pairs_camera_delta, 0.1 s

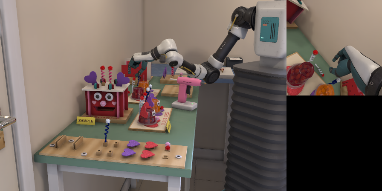R -50 -115 1566, -40 76 51, -91 -38 -15, 12, tips 15 27 125, 15 65 126, 7 44 74, -10 40 66, -21 39 59. Base. Camera 434, 0 -96 -27

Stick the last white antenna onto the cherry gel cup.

position x=-22 y=+15 z=+18 rotation rx=-8.5 ry=+17.2 rz=-5.0 thumb thumb_x=+0 thumb_y=+0 thumb_z=+0 index index_x=+0 index_y=+0 index_z=+0 middle middle_x=+0 middle_y=+0 middle_z=-1 ring ring_x=+0 ring_y=+0 ring_z=+0 little little_x=+0 little_y=+0 little_z=-1 | base forward=+0 left=+0 turn_left=+0.0
